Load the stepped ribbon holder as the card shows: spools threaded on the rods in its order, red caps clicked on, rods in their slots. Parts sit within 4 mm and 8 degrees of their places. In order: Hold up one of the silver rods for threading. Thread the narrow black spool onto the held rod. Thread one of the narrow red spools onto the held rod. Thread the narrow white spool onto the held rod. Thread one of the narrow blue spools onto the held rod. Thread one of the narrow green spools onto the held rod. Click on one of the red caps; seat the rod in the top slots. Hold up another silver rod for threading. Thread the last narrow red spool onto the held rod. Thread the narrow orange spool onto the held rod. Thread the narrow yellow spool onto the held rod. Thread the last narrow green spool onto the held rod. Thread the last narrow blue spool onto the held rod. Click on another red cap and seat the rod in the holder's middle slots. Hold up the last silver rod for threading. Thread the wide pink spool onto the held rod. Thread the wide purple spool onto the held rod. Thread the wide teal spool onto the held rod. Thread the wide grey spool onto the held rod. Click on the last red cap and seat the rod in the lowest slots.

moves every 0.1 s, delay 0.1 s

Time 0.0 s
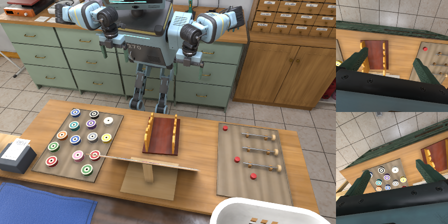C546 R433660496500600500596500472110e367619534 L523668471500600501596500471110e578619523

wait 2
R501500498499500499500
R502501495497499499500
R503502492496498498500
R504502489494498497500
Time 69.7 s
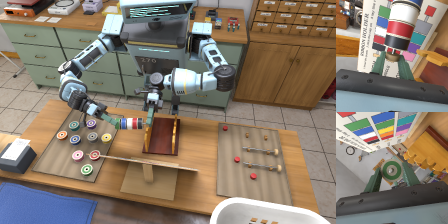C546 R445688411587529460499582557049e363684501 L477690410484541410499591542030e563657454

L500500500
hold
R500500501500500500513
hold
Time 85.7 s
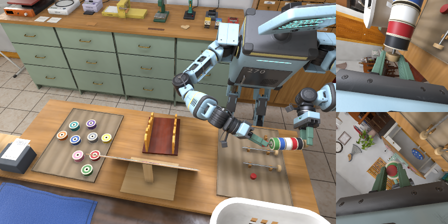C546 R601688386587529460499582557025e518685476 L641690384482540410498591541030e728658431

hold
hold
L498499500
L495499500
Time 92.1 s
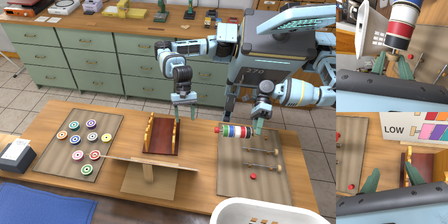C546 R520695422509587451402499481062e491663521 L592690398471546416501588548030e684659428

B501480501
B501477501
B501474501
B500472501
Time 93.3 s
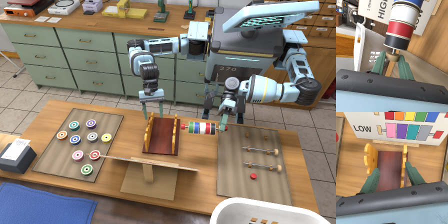C546 R482695426509587451402499480062e454663525 L554690403472546416500588548030e647658434

B500462501
B501462501
B501464501
B501465501
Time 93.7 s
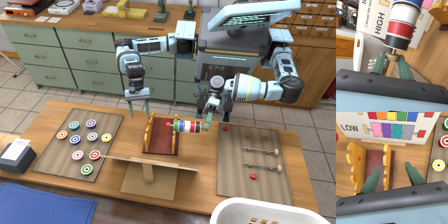C546 R465695428509587451402500480062e437663527 L538690405472546416500588548030e631658436

B501467501
B500469501
B500472501
B501474501
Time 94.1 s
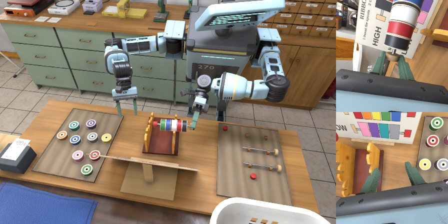C546 R451695430510587451402500480062e423663528 L524690407473546416500588548030e617658438

B501477500
B500480500
B500483501
B500487501
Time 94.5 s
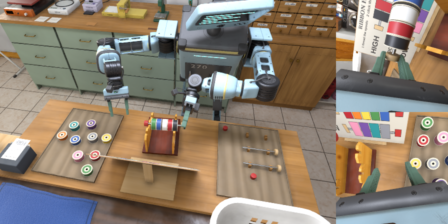C546 R442695431510587451402500480062e412663529 L515690408473547416500588548030e607658440

B500490500
B500494500
hold
hold
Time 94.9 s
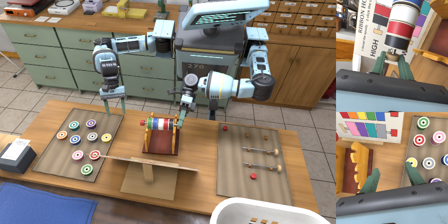C546 R438695431510587451402500480062e408663530 L511690408473546416500588548030e602658441

hold
L499507502
L497514504500501501500
L497520505500502501500
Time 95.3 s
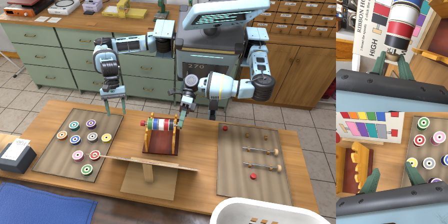C546 R439695431510587451402500480062e408663530 L511692409473546416500588548030e602659441

L498521505500502500500
L499519504e499506500
L499514502500501501500e499501500
L499508501e500499500
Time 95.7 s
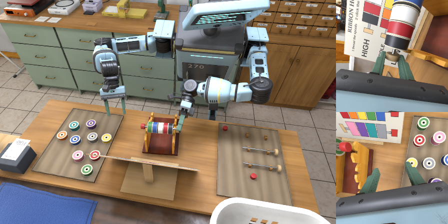C546 R439695431510587451402500480062e408663530 L511701410471546416501588548030e602663441

hold
hold
hold
hold
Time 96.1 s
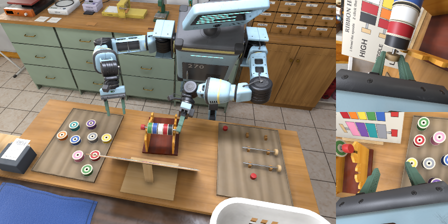C546 R439695431510587451402500480062e408663530 L510702411470546417501588548030e601663441

L499502501500500500500
L499504502
L499505501
L500505500
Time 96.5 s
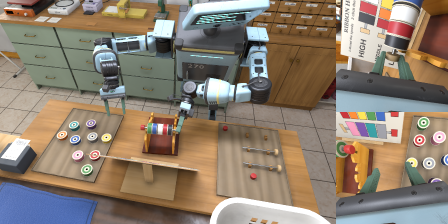C546 R439695431510587451402500480062e408663530 L510703411470547417501588548030e601663441

L500505500
L500505500e499495500
L500505500e498491500
L500505500e496493501
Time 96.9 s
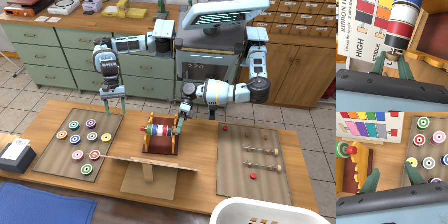C546 R439695431510587451402500480062e408663530 L510706411470546417501588548030e600664441

L500506500
L500505500500500500500
L500506501
L500505501
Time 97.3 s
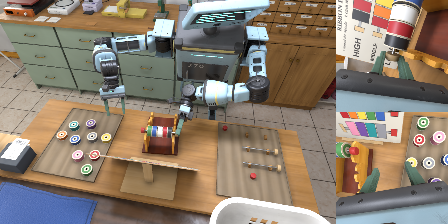C546 R439695431510587451402500480062e408663530 L510708411471547417502588548030e599662441

L500505500
L500505500
L500505500
L500505500
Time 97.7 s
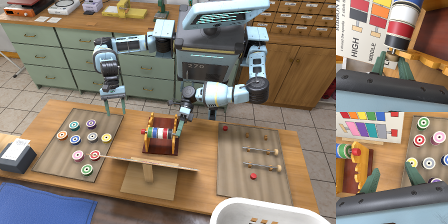C546 R439695431510587451402500480062e408663530 L510711411471547416502588548030e599664441

L500505501e498499500
L500505501e497496500
L500505500e498495500
L500505500e496495501
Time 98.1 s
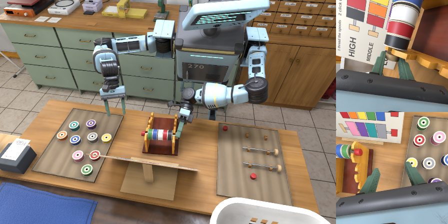C546 R439695431510587451402500480062e408663530 L510713411471547416502588548030e598664441

L500505500
L500505500
R500500500 L500500500500500500500
hold
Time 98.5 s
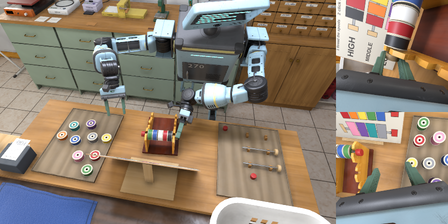C546 R439695431510587451402499480062e408663530 L510714411470546416501588548030e597663442

hold
hold
hold
hold
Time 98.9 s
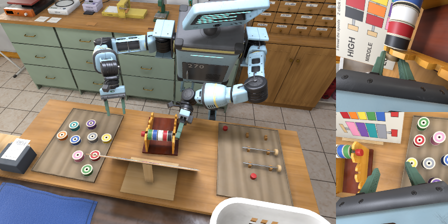C546 R439695431510587451402500480062e408663530 L510714411470546416501588548030e597663441

L500500500500500500516
L500500500500500499500
hold
hold
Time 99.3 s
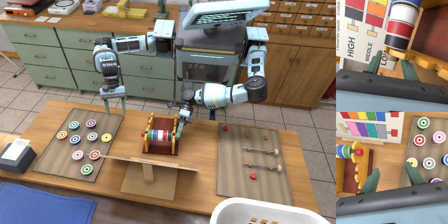C546 R439695431510587451402500480062e408663530 L510714411471546416502588548046e597663442

hold
hold
hold
hold
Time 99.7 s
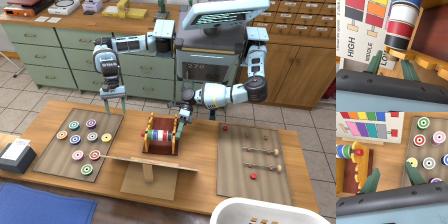C546 R439695431510587451402500480062e408663530 L510714411471546416502588548046e597662442

hold
hold
hold
L508496508
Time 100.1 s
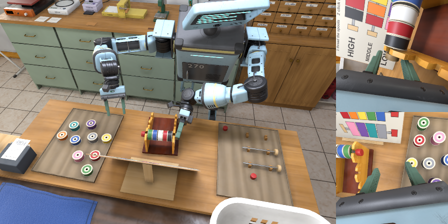C546 R439695431510587451402500480062e408663530 L510714411471546416502588548046e597662442

L515490516501500500500
L518484519505500499500
L517481517510500498504
L518479508516501497500
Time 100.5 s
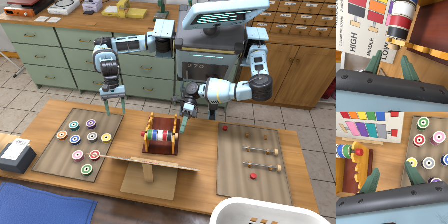C546 R439695431510587451402500480062e408663530 L516709418471551419503585552046e602660441

L521479499520501496500
L531485491519501496500
L542493486516501497500
L548499483513501498500e553495504
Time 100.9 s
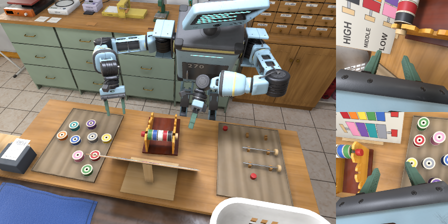C546 R439695431510587451402500480062e408663530 L528702417473572436507568573050e615652440

L549501483511501498500e549496507
Re500499500 L549502483510500498500e547497510
L549501482510500498500
L549500482510500498500
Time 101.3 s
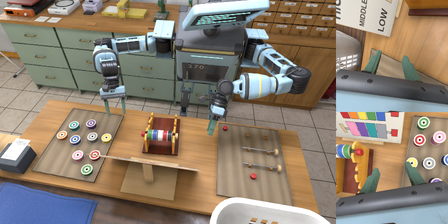C546 R439694431510587451402499480062e408664530 L549702409475582449510555583050e638651443

L549503483511501498500
L549501482510501498500
L549501483510500498500
L549501483510500498500e524498514
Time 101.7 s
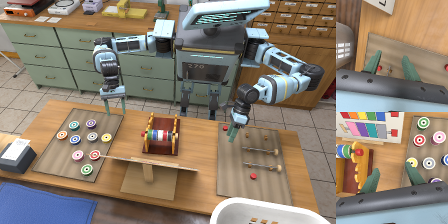C546 R439695431510587451402500480062e408663530 L571703402476590463512541591050e654652450

L549501483510501497500e519498512
L549501483510501497500
L549502483510500498500
L549500483510500498500
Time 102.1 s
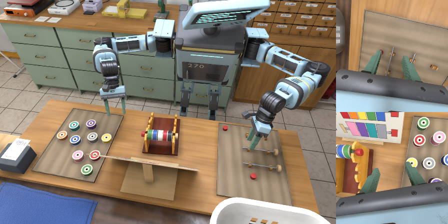C546 R439695431510587451402500480062e408663530 L592703395479595477514526596050e663652455

L549501483510500497500
L549502483510501497500
L547505483509501498500
L544515485508500498500
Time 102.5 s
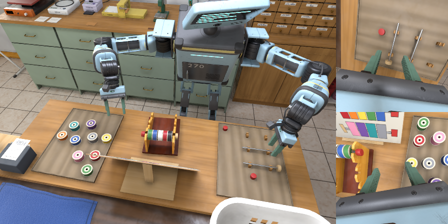C546 R439695431510587451402500480062e408663530 L614704387482598492515511598050e666653457

L538526487508500498500
L526536491506500498500
L514541495e496513497
L506536498
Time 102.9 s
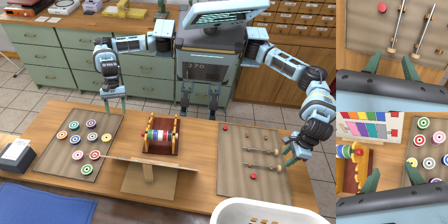C546 R439695431510587451402499480062e408663530 L628716383483599503516500599050e663658454

L502524499
L499512499500500500500
hold
L500500500
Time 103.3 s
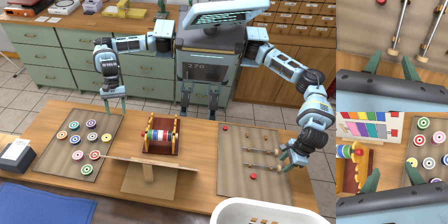C546 R439695431510587451402499480062e408663530 L629725382483599503516500599050e662662454

hold
L500501500
L501507501
L501514502500501500500
L501518502
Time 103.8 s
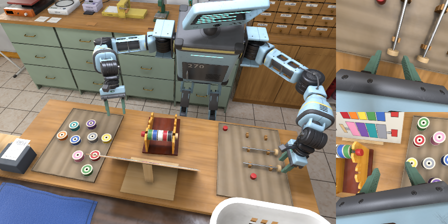C546 R439695431510587451402500480062e408663530 L629727383484599503516500599050e662662454

L501518501500501500500
L501516501
L500512500
L500507500
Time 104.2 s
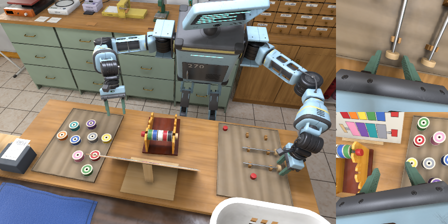C546 R439695431510587451402500480062e408663530 L630735383484599503517500599050e662666454

hold
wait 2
L500500500500500500460
L500500500500500500460
L500500500500500500460
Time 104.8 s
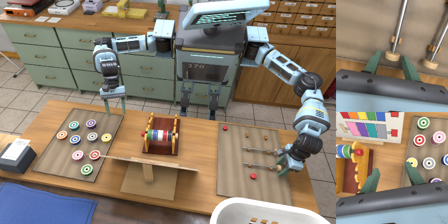C546 R439695431510587451402500480062e408663530 L630736383484599503517500599050e662667454

L500500500500500500464
hold
hold
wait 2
R508500491 L499488500
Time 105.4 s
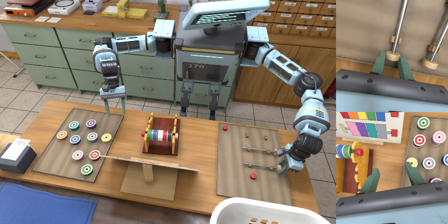C546 R439695431510587451402500480062e408663530 L630736383484599503517500599030e662667454

R517501482 L499475500499500500500
R525501473 L497463501498500500500
R529501468 L493457502496499500500
R533501465 L485461504491498501500
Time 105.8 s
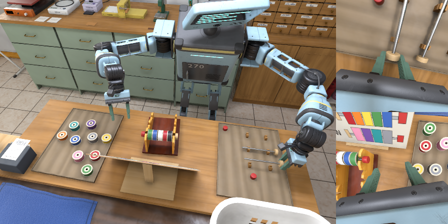C546 R447695422510587451402500479062e410665521 L628724383484599500517502599030e664663455

R534502464 L477471506486498501500
R535501463 L472480506483498502500e517490514
R534500463 L471485506482498502500
R532501465 L471486507483497502500
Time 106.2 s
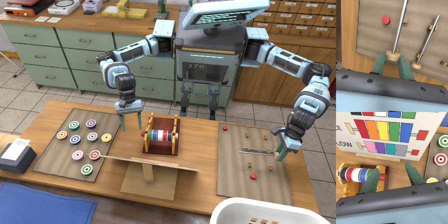C546 R462696407510587451402499479062e418668501 L618712386483596478513524596030e671657460

R530502468e523499468 L471486507483497502500
R523501475 L471486507482498502500
R515500483 L471486508482498502500
R508499492 L471485508483497502500
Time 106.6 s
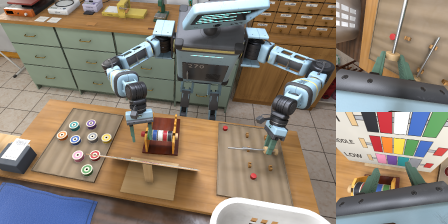C546 R474696394509587451402499480062e428668486 L606706388483586453509549587030e674656464

R502499498500500499500 L471485508483497502500
R500500500 L472485508483498501500
L472485508483498501500
L472485508482497502500e488501489
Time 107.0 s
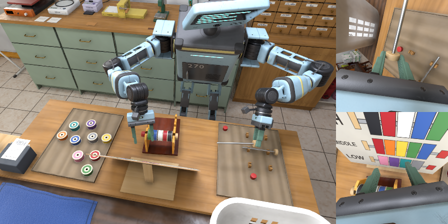C546 R475696393510587451402500480062e430668484 L593699392483571431505570571030e673656463

L472485508482497502500
L473484508483497502500
L475485508485498502500
L481488506488498501500
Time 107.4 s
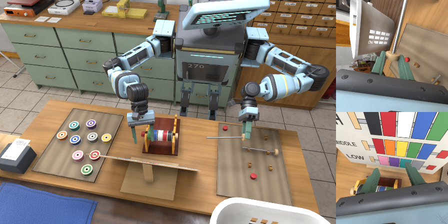C546 R475696393510587451402500480062e430668484 L581693395485550415500586551030e666658457

L487493504491498500500
L493497502
hold
hold
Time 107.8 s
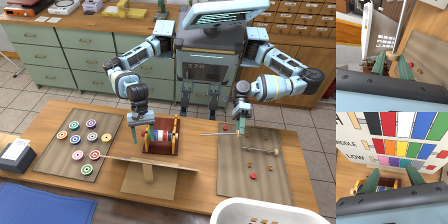C546 R475696393510587451402500480062e430668484 L576690397487541410499591541030e660660453

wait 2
B500499500
B500496500
L500499500 B501491500
B502486499
B502482499
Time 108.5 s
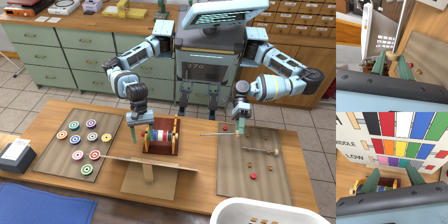C546 R474696393510587451402500480062e428668484 L575690397486541410499591542030e659660453

B503478499
B503474499
B503470498
B504468498
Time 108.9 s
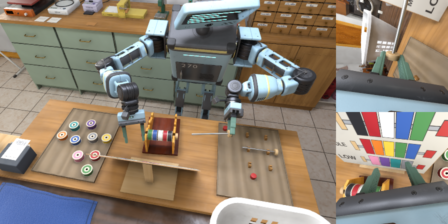C546 R464696394510587451402500480062e419668485 L565690397486541410499591542030e649659453

B504466499
B504465499
B504463498
B504463498
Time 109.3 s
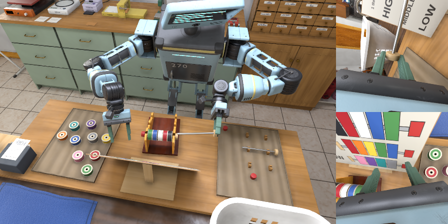C546 R448696394510587451402500480062e404668486 L549690397486541410499591542030e633659453

B504463498
B504464498
B504465499
B504468499
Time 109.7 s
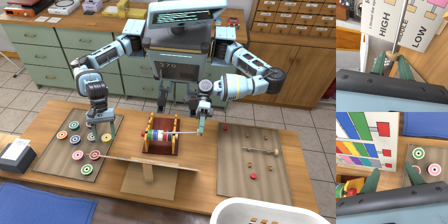C546 R430696396510587451402500481062e387668487 L531690398485541410499591542030e616659453

B504470499
B503473498
B503477499
B502481499
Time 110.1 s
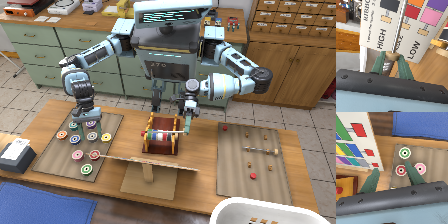C546 R416696397509587451402500481062e373668488 L517690398485541410500591542030e603659453

B502484499
B501489499
B501494500
hold
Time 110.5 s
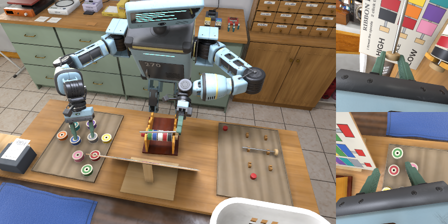C546 R409696397509587451402500482062e366668489 L510690399485541410500591542030e595659453

hold
hold
hold
hold
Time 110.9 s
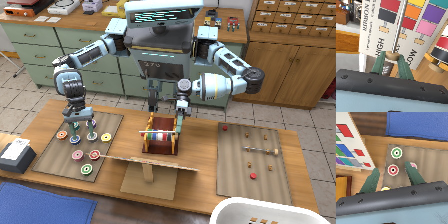C546 R409696397509587451402500482062e366668489 L510690399485541410500591542030e595659453

R501510500
R503522501
R505533502
R505539502
